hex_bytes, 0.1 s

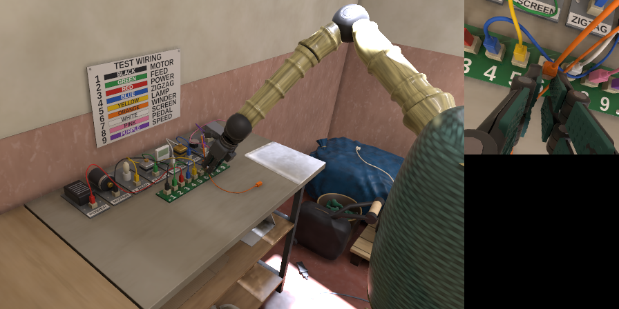R -30 708 1146, -39 87 31, 62 0 78, 12. Base. Camera 773, 4 50 87, 100 -7 0

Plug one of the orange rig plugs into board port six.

8137FE84D800800800FFF800800800
